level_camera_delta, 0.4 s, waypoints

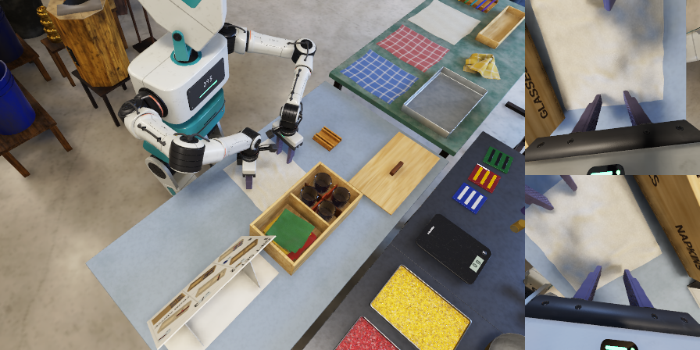R -11 1163 725, 0 100 0, 1 0 -100, 52. L 133 1177 855, 0 100 0, -66 0 75, 52. Base. Camera 1211, 3 84 54, 100 -4 0

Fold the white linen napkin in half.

R501508500500445500500 L501508500 B500500500
